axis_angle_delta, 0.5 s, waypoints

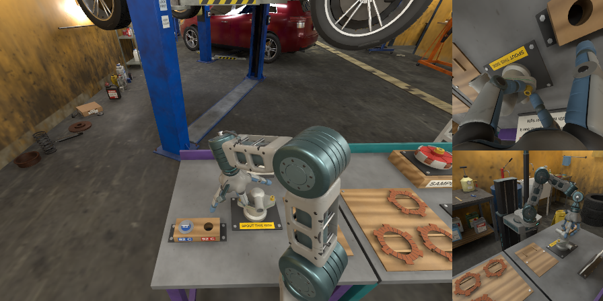R 509 82 963, 8 -25 -96, 95 30 1, 19, tips 0 -19 156, 115 0 145, 0 20 157, -115 0 146. Base. Camera 27 159 1558, 79 -3 -61, -4 -100 0

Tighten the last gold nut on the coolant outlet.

position: -0.1 0.0 0.0; rotation: -0.13 -0.10 0.99 41.6; gripper: 1.1; thumb: 0.0 0.1 0.1; index: 0.9 0.0 -0.7; middle: 0.0 -0.7 0.1; ring: -0.9 0.0 -0.8
base: 0.0 0.0 0.0
